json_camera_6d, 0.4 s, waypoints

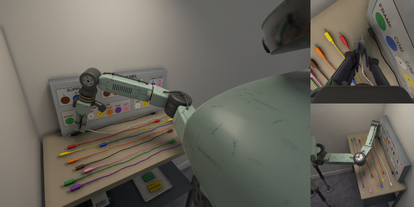R -339 105 735, -36 83 42, -3 -46 89, 12. Base. Camera 529, 7 -89 -46
{"arm": {"position": [-0.339, 0.105, 0.735], "rotation": [-0.934, -0.305, -0.187, -0.026, -0.463, 0.886], "gripper": 0.012}, "base": [0.000, 0.000, 0.000]}

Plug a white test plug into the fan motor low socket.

{"arm": {"position": [-0.321, 0.088, 0.748], "rotation": [-0.821, -0.519, 0.240, 0.473, -0.380, 0.795], "gripper": 0.000}, "base": [0.000, 0.000, 0.000]}
